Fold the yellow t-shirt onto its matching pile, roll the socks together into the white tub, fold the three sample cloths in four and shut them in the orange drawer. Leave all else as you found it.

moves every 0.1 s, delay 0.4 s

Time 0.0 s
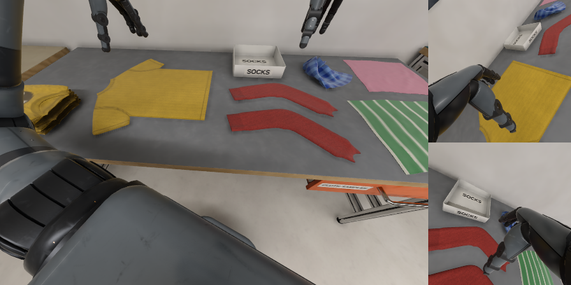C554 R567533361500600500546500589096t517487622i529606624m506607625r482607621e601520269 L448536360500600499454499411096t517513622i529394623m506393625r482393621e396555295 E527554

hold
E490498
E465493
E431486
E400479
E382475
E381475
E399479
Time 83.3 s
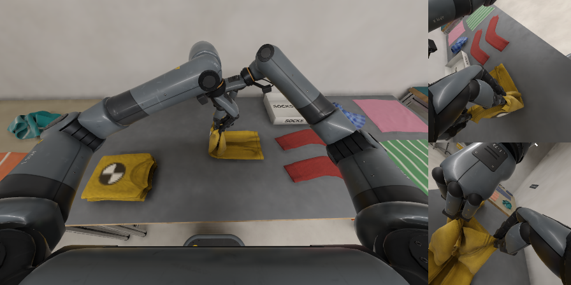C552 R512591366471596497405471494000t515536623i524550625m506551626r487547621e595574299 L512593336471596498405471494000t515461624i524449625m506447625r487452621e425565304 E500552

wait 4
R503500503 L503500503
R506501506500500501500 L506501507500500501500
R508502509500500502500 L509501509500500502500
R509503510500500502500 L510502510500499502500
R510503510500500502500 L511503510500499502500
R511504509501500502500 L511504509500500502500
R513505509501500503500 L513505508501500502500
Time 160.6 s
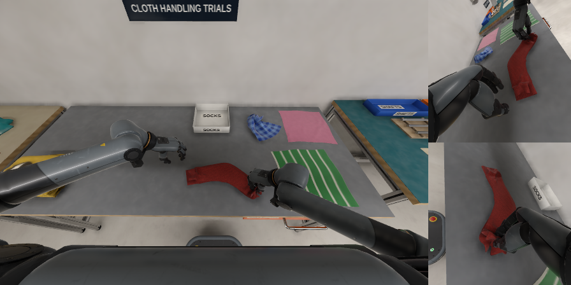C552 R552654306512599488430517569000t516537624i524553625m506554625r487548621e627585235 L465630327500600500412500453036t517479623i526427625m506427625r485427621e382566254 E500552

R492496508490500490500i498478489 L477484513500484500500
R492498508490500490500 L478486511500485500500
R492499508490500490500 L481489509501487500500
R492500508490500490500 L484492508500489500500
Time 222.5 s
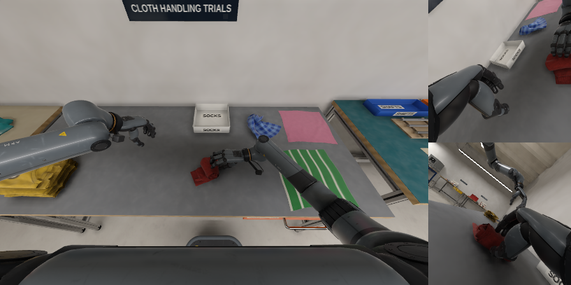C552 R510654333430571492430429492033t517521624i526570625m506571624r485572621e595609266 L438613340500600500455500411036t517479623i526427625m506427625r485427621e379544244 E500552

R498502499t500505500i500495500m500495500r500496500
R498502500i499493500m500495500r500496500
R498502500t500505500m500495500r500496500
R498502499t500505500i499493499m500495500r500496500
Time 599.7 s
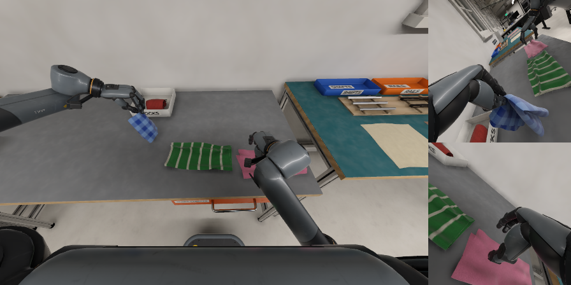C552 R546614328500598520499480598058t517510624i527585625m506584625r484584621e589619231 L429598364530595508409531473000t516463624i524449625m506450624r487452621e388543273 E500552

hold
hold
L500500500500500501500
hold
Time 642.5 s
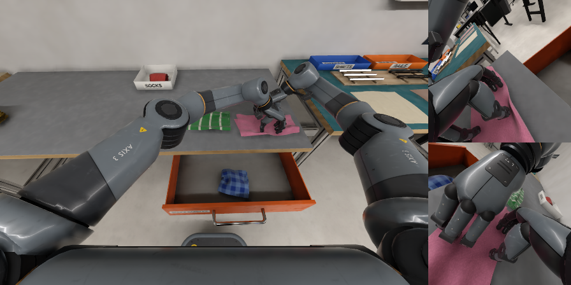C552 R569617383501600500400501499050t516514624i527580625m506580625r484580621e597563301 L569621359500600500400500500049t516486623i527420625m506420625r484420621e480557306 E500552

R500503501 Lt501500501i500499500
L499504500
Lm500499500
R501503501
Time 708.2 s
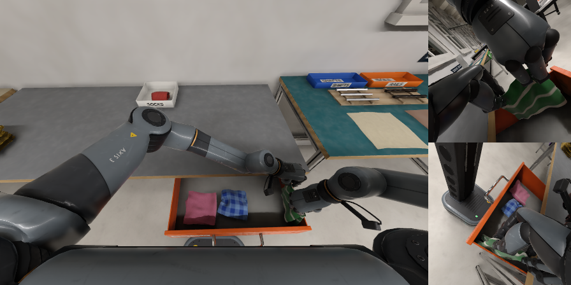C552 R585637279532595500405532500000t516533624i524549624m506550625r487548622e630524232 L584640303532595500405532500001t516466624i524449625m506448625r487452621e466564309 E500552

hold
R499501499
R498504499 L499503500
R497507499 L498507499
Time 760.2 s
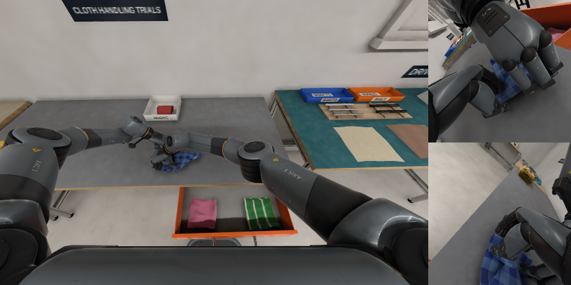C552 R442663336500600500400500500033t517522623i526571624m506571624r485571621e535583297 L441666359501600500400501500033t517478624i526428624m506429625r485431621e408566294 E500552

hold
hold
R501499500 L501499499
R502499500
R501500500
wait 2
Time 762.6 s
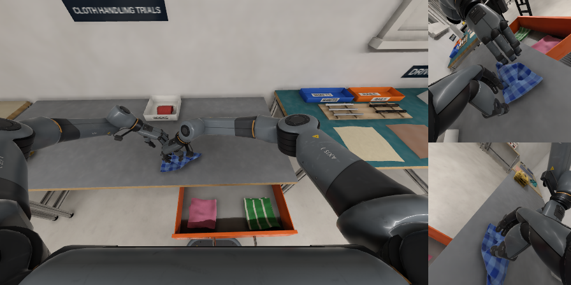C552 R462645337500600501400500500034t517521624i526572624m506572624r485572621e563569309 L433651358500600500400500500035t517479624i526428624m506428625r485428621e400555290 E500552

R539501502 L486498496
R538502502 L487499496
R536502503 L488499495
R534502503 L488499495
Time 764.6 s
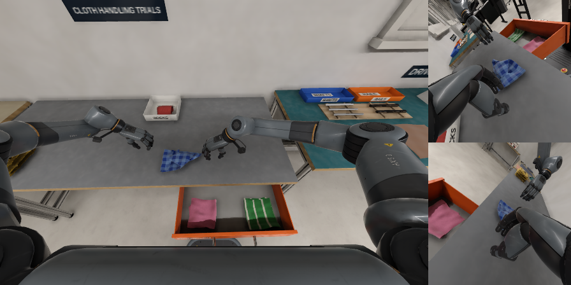C552 R507645341500600500400500500034t517521624i526572624m506572624r485572621e599567299 L416648353500600500400500500035t517479624i526428624m506428625r485428621e395553284 E500552

R483508521500514500500t500504500i500496500m500495500r500495500 L531508487t500494499i500503499m500502499
R481511523501515500500t500504500i500496500m500495500r500495500 L533511485t500502500i500501500m500501500
R480514524501516500500t500504500i500496500m500495500r500495500 L533512485
R480517523501515500500t500504500i500496500m500495500r500495500 L531515484i500499501
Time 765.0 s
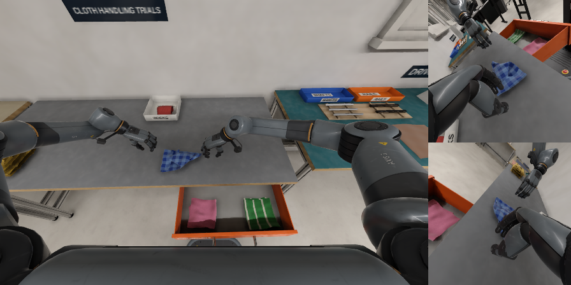C552 R504646345500600500400500508026t517526624i525569624m506568624r486568621e597567300 L422648351500600500400500500029t517475623i526429624m506429625r485430621e395552284 E500552

R481520521501514500500t500504500i500496500m500495500r500495500 L529517485
R483520518501513500500t500504500i500496500m500495500r500495500 L524518487
R487517514501511500500t500505500i500496500m500495500r500495500 L519516489
R493510508t500505500i500496500m500495500r500495500 L510509494
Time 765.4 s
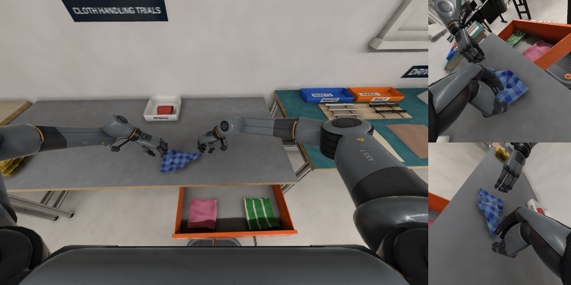C552 R496652355500600499405500531016t517530624i525564624m506562624r486562621e587569305 L436654345499600500400499500028t517475623i526430624m506430625r485430621e394551283 E500552

Rt500505500i500496500m500495500r500495500
Rt500505500i500495500m500496500 L501500500
Rt500505500i500495500
R500501500t500502500
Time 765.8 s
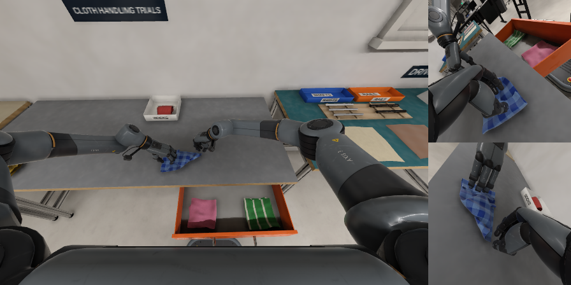C552 R489660362500600500411500546006t517535624i525559625m506556625r487556621e576572307 L446661339500600500400500500029t517476623i526430625m506430625r485430621e395554284 E500552

R499502500t500505498i500498499m500498499 L499502499
R499503499t501510497i500495498m500497499 L499504498
R499504498500501500500t501511496i500495498m500497498 L499505497
R499505497t500503499i500498499m500499499 L500506497
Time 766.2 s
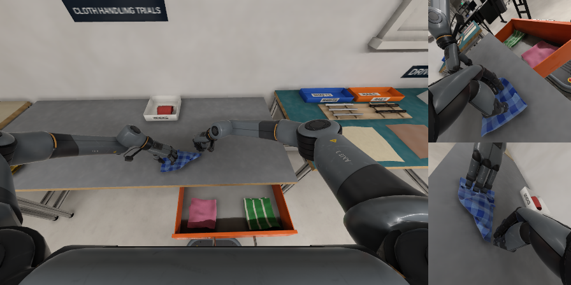C552 R489660362500600500411500546000t517541624i524554625m506552625r487552621e574572307 L446661340500600500400500500029t517476623i526430625m506430625r485430621e395555284 E500552

R499505498 L500507497
R500506498 L500507497
R499505498m500499500 L499507497
R499505498 L499507497
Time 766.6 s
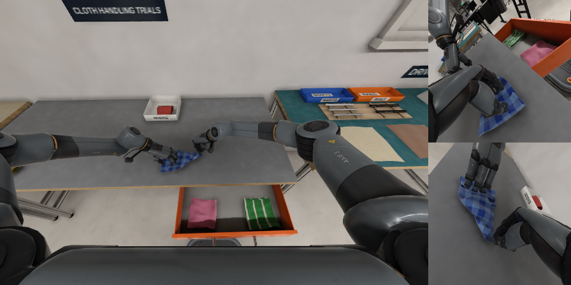C552 R488661361500600500412500547000t517543623i524553624m506551624r487551621e574573307 L446663339500600500400500500029t517476623i526430625m506430625r485430621e395555284 E500552

R499504498 L499506498
R500503498 L500505498
R500502499t501506498i500497499m500496499r500496500
Rt502512496i499493498m500495498
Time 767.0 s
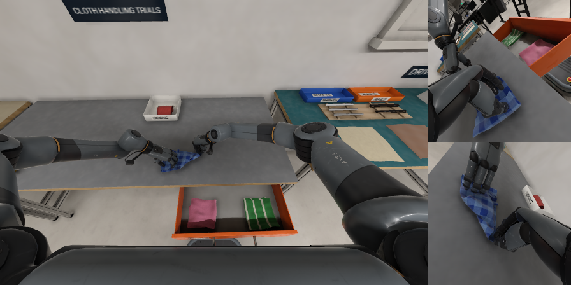C552 R488664361500600500412500547000t516542623i524553624m506551625r487551621e573574306 L446666337500600500400500500029t517476623i526430625m506430625r485430621e395557284 E500552

Rt502515494i499491497m500494497
hold
R500500500
R500502500m500495498
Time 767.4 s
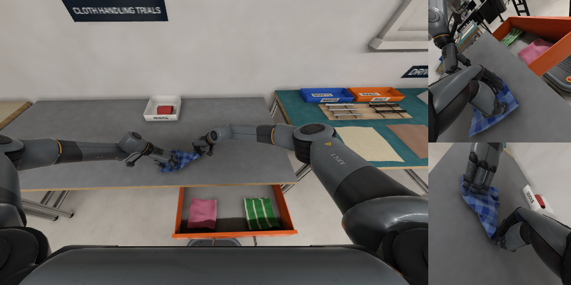C552 R488665360500600500412500547000t517542623i524553624m506550625r487550621e573575306 L446668337500600500400500500029t517476623i526430625m506430625r485430621e396559284 E500552

R500505500
R500506500
R500506500
R500505500
R501506499500500500500
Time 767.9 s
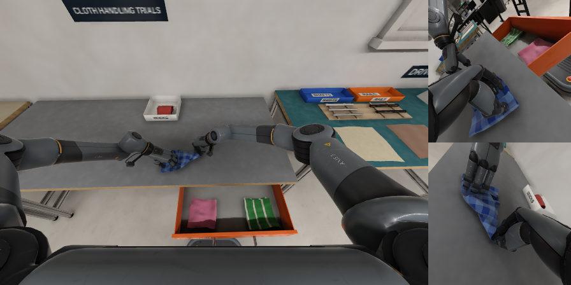C552 R488666360500600500412500547000t516544623i524553624m506550625r487548621e573576306 L446668337500600500400500500029t517476623i526430625m506430625r485430621e396559284 E500552

hold
R501505500
hold
R501504499
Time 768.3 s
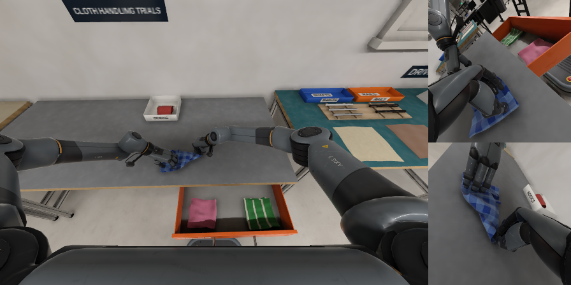C552 R487667361500600501412500547000t516543623i524552624m506550625r487548621e572577306 L446667337500600500400500500029t517476623i526430625m506430625r485430621e395559284 E500552

hold
hold
hold
L499500500
hold
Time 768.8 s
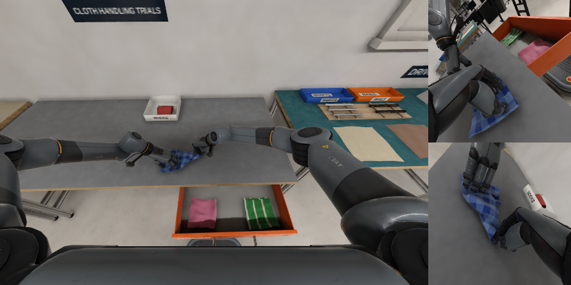C552 R487667361500600500412499547000t516543623i524552624m506549625r487548621e572577306 L446668337500600500400500500029t517476623i526430625m506430625r485430621e395559284 E500552

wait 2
Lt500496500i499506500m500505500r500504500
L498500501
L497500501i499506500m500505500r500504500
L497500500t500497501i499506500m500505500r500504500
L498501500i499506500m500505500r500504500
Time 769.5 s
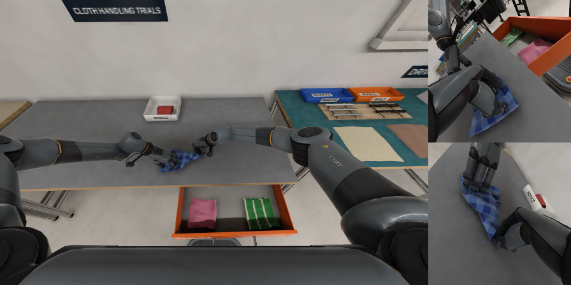C552 R487667360500600500412499547000t516543623i524552624m506549625r487548621e572577306 L445667337500600500400500500029t517476623i526430625m506430625r485430621e395559284 E500552

L498501501t500496500i499507500m500505500r500504500
L498500501t500494500i499507500m500505500r500504500
L497500500t500494500i499507500m500505500r500504500
L497500500t500495500i499507499m500506500r500504500
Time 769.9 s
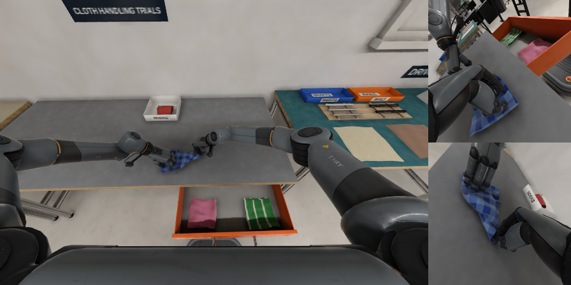C552 R487667360500600500412499547000t516543623i524552624m506549625r487548621e572577306 L445667337500600500400500500019t517472623i525437625m506436625r486435621e395559284 E500552

Lt500494500i499507499m500506500r500505500
L498500501t500494500m500506500r500505500
L498500501t500494500i500503499m500506500r500505500
Lt500493499r500505500
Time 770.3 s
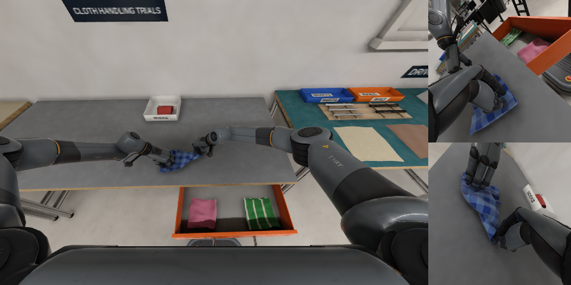C552 R487667360500600500412499547000t516543623i524552624m506549625r487548621e572577306 L444668337500600500400500500006t517466624i524445626m506443625r486440621e395559283 E500552

L499501500t500492499i500502499m500501499r501506500
Lt501490497i500505498m500503498r500505500
Lt502485495i499507497m500504498
Lt503482494i499508497m500506498
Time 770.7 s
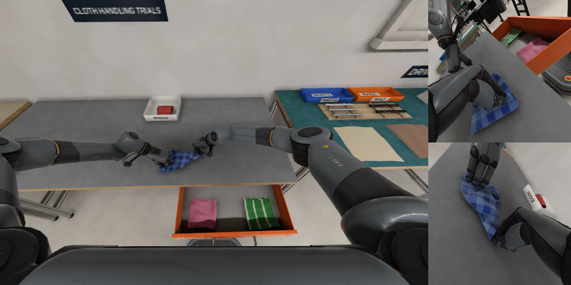C552 R487667360500600500412499547000t516543623i524552624m506549625r487548621e572577306 L443667337500600500400500500000t516462625i524451624m506450625r487446621e395559283 E500552

Lt503482494r500501500
hold
Lt503483494
hold
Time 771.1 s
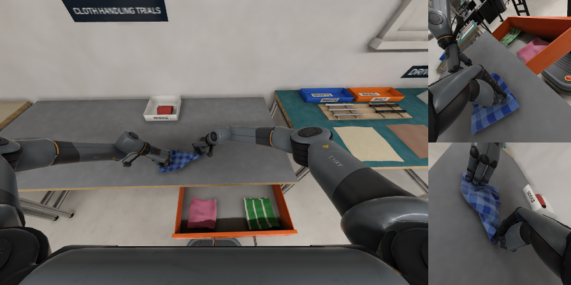C552 R487667360500600500412499547000t516543623i524552624m506549625r487548621e572577306 L442668337500600500400500500000t515460625i523453624m506452625r487452621e395559283 E500552

hold
hold
L500501501m500505497
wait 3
L499496500
L497492500
L496490500
L494491501499500500500
L492492501
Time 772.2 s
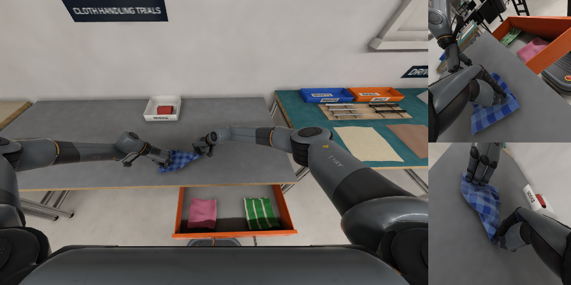C552 R487667360500600500412499547000t516543623i524552624m506549625r487548621e572577306 L442668337500600500400500500000t515459624i524452624m506452625r487453621e395559283 E500552

L490495500
L487497500
L485498500
L484499500
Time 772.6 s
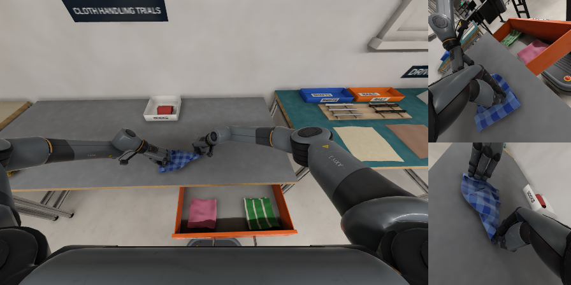C552 R487667361500600500412499547000t516543623i524552624m506549625r487548621e572577306 L440663337500600500400500500000t515459624i524452624m506452625r487453621e394556282 E500552

L485500500
L486503500t502498499i500499500m500497499r500496500
L488505500t501499499i500496501m500497500
L489507500
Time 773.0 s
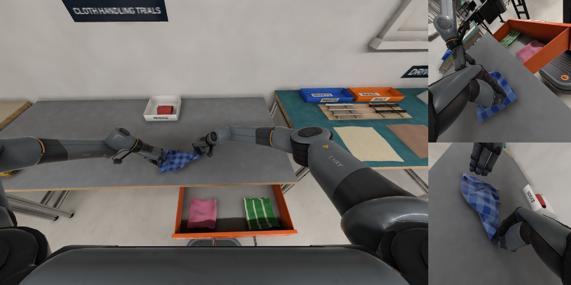C552 R487667360500600500412499547000t516543623i524552624m506549625r487548621e572577306 L435662337500600500400500500000t515459624i524452624m506452625r487453621e392555280 E500552

L490508499m500499500
L492509500i500497500
L494507500t501497499
L496505500t501496499i500498500m500501500
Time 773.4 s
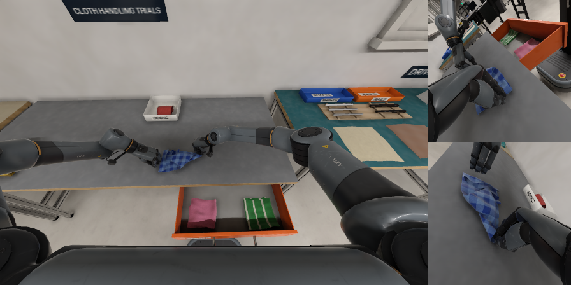C552 R487667360500600500412499547000t516543623i524552624m506549625r487548621e572577306 L429663336500600500400500500000t515461624i524451624m506449625r487449621e391556279 E500552

L499502500
hold
Lt501497499i500497500
hold
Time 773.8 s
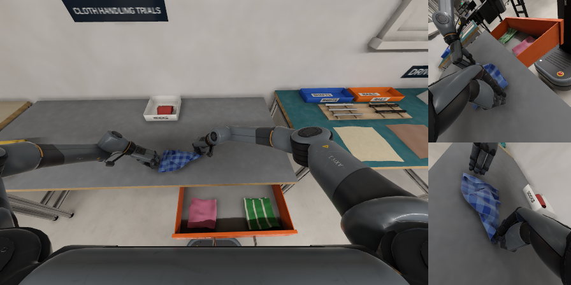C552 R487667360500600500412499547000t516543623i524552624m506549625r487548621e572577306 L426666336500600500400500500000t515461624i524451624m506449625r487449621e392558279 E500552

hold
Lt501496499i500497500
Li500497500
Li500497500
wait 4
Lt501497499i500497500
Li500497500
hold
Lt501496499i500497500
Li500497500
Li500497500
L501496500i500497500
L503490501i500497500
L506486501
L508486501
L511488501
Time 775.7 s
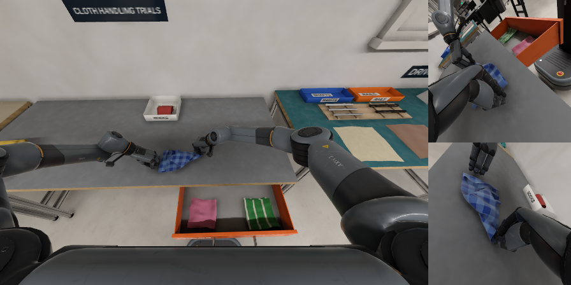C552 R487667360500600500412499547000t516543623i524552624m506549625r487548621e572577306 L426667336500600500400500500000t515461624i524451624m506449625r487449621e392558279 E500552

L514492501e501492502
L517494502e503494506
L521495502500500499500
L524496503
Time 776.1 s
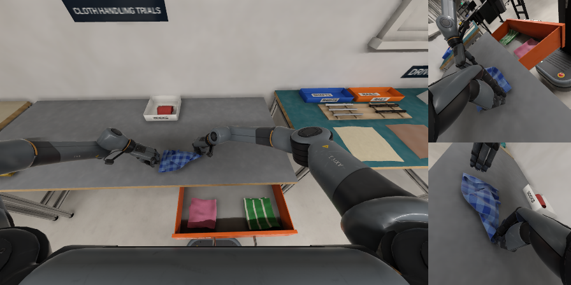C552 R487667361500600500412499547000t516543623i524552624m506549625r487548621e572577306 L428661336500600500400500500000t515461624i524451624m506449625r487449621e391554278 E500552

L525498502
L525500502t501497499
L525504502
L522508502
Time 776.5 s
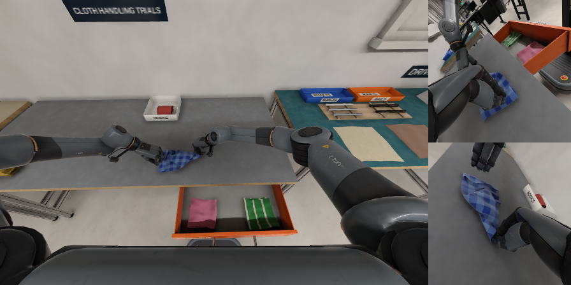C552 R487667360500600500412499547000t516543623i524552624m506549625r487548621e572577306 L435658337500600500400500500000t515461624i524451624m506449625r487449621e391552279 E500552

L518511501i500497500
L512513501i500497500
L506514501t501496498i500497500
L501514501i500497500
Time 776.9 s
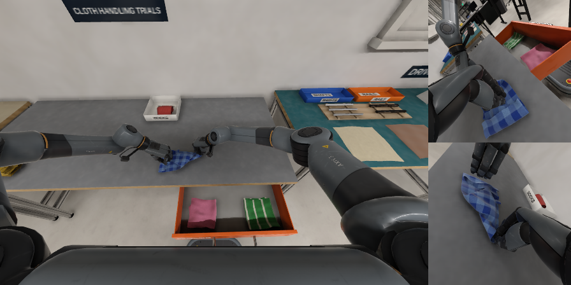C552 R487667361500600500412499547000t516543623i524552624m506549625r487548621e572577306 L446658338500600500400500500000t515461624i524451624m506449625r487449621e394553283 E500552

L501514500i500497500
L500510500t501494499i500498500m500501499
Lt502490498i500504499m500506499r500504500
Lt502485496i499507497m500507498
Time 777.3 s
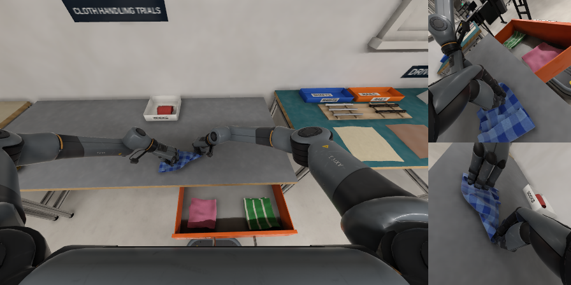C552 R487667360500600500412499547000t516543623i524552624m506549625r487548621e572577306 L452664338500600500400500500000t515461624i524451624m506449625r487449621e397557286 E500552

Lt503484495
Lt503484495i499508497
L498501500
L493502501
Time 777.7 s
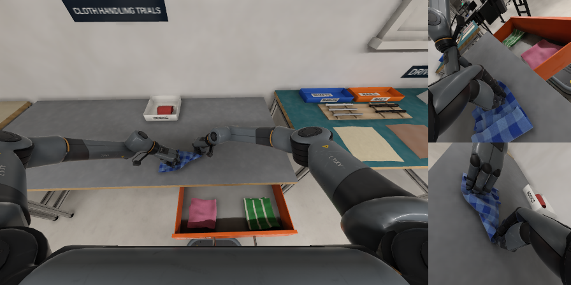C552 R487667360500600500412499547000t516543623i524552624m506549625r487548621e572577306 L452668338500600500400500500000t515461623i524452624m506450625r487449621e398560286 E500552

L489502501t504484495i499509496
L488501501
L488501500
L488501500500500501500
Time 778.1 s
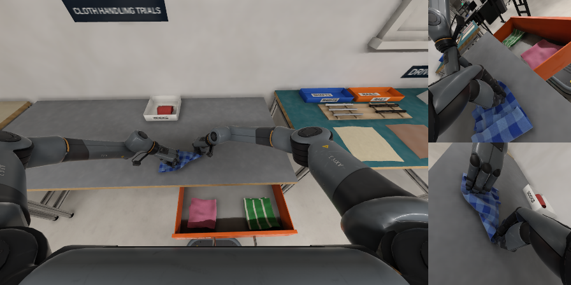C552 R487667360500600500412499547000t516543623i524552624m506549625r487548621e572577306 L452668338500600500400500500000t515459624i524451624m506451625r487452621e397560286 E500552

L488500501
L488500501
L488500500
L488501500
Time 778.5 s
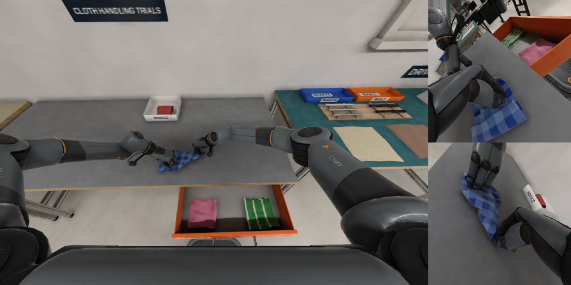C552 R487667360500600500412499547000t516543623i524552624m506549625r487548621e572577306 L447668338500600500400500500000t515459624i524451624m506451625r487452621e396560285 E500552

L488501500
L488501500
L487500500
L488500500
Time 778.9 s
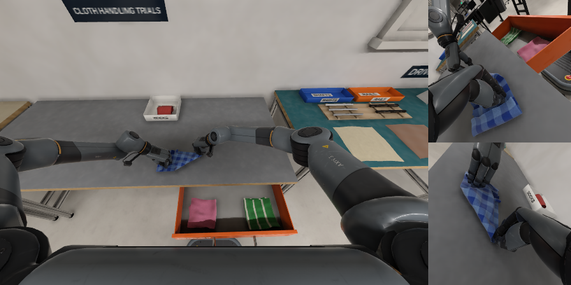C552 R487667360500600500412499547000t516543623i524552624m506549625r487548621e572577306 L442668338500600500400500500000t515458624i524451624m506451626r487452621e395559283 E500552

L488501500
L488501500
L488500500
L488500500
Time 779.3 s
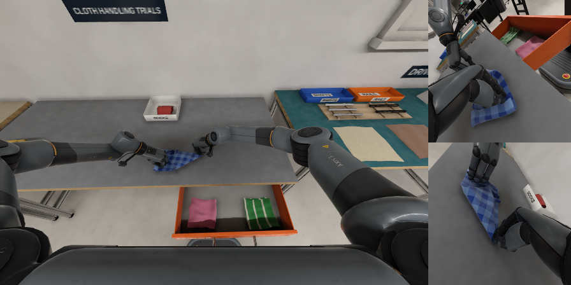C552 R487667360500600500412499547000t516543623i524552624m506549625r487548621e572577306 L436668338500600500400500500000t515458624i524451624m506451626r487452621e394560282 E500552

L488501499
L488501499
L490500500
L494500500
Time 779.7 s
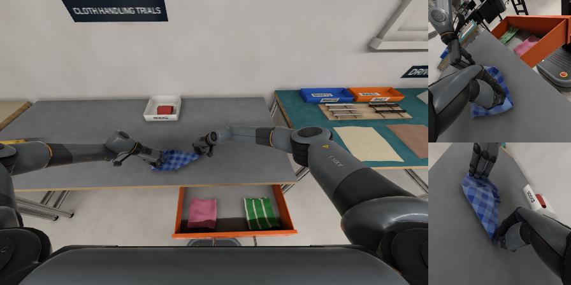C552 R487667360500600500412499547000t516543623i524552624m506549625r487548621e572577306 L431668337500600500400500500000t515458624i524451624m506451626r487453621e393560281 E500552

hold
hold
L497501501
L493501502
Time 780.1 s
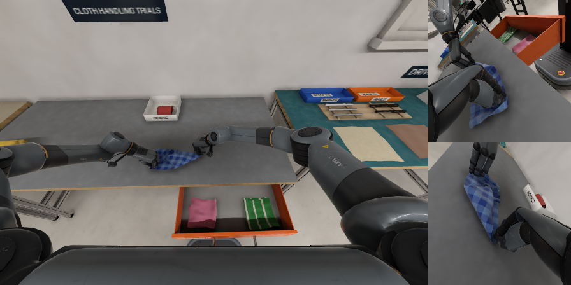C552 R487667361500600500412499547000t516543623i524552624m506549625r487548621e572577306 L426668337500600500400500500000t515458624i524451624m506451626r487453621e392560279 E500552

L489501502
L487500502
L485500502
L484501502
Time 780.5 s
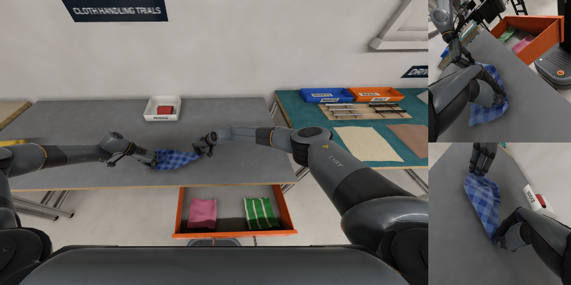C552 R487667360500600500412499547000t516543623i524552624m506549625r487548621e572577306 L425668337500600500400500500000t515458624i524451624m506451626r487453621e392560279 E500552

L484501502
L483499503
L484495504e500498501
L487491505e500495502
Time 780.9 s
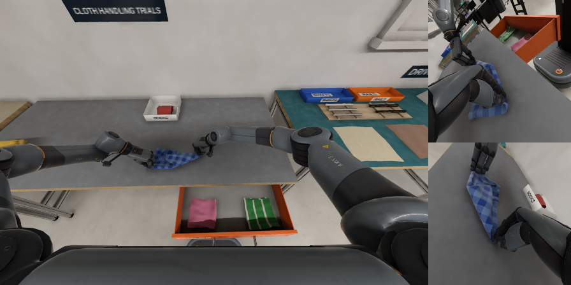C552 R487667360500600500412499547000t516543623i524552624m506549625r487548621e572577306 L420668338500600500400500500000t515458624i524451624m506451626r487453621e392561279 E500552

L490487506e499494500
L493484507e499492500
L496484507e499492501
L499485508e500492502
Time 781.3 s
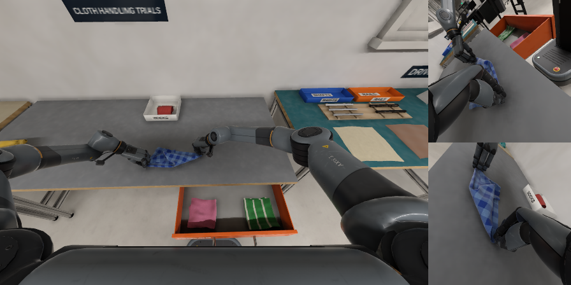C552 R487667360500600500412499547000t516543623i524552624m506549625r487548621e572577306 L413667339500600500400500500000t515458624i524451624m506451626r487453621e392561279 E500552

L501487508e501493502
L502487509
L502489508
L503489508
